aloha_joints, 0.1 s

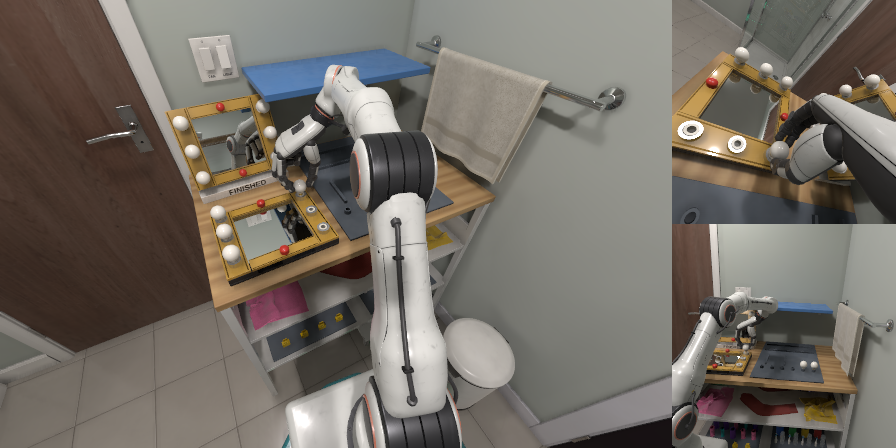R joints 11 33 65 4 104 -133, 683 8 92, 1 0 -100, 10 100 0, 32, tips 21 39 177, 33 92 178, 9 92 178, -14 58 93, -31 55 85. Torso joints 335. Base. Head -20 45. Camera 19 129 584, 67 -24 -71, -34 -94 0
[0.198, 0.584, 1.140, 0.074, 1.811, -2.320, 0.23, 0.021, 0.039, 0.177, 0.033, 0.092, 0.178, 0.009, 0.092, 0.178, -0.014, 0.058, 0.093, -0.031, 0.055, 0.085, 0.335, 0.000, 0.000, 0.000, -0.342, 0.784]

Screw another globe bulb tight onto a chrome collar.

[0.198, 0.604, 1.113, 0.057, 1.848, -2.334, 0.12, 0.022, 0.041, 0.177, 0.033, 0.088, 0.178, 0.009, 0.089, 0.178, -0.014, 0.058, 0.093, -0.030, 0.055, 0.085, 0.335, 0.000, 0.000, 0.000, -0.341, 0.784]
